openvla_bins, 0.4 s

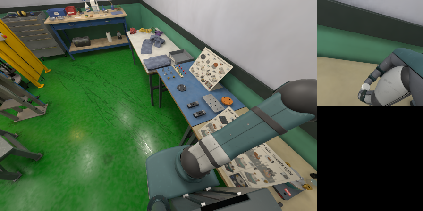R 683 110 712, 3 24 97, 100 6 -5, 4, tips 15 33 124, 16 60 125, 6 45 63. Base. Camera 818, 0 -60 -80

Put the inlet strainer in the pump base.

128 128 128 128 128 128 0 128 128 128 128 128 128 128 128 128 42 131 115
